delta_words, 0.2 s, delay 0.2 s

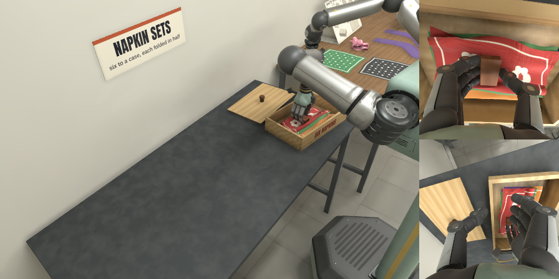R 427 768 1348, 0 100 0, 62 0 -78, 41, tips 0 -11 145, 23 47 146, 0 47 147, -23 47 146. L 377 887 1189, 0 100 1, 78 -1 63, 30, tips 0 26 145, 23 -22 146, 0 -22 147, -23 -23 147. Base. Camera 934, -6 64 77, 100 9 0

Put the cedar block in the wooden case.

R right 0 tipaway 0 open 1t500500500i500500500m500500500r500500500 L left 1 down 2 open 17t500508500i500491500m500491500r500491500 B500500500
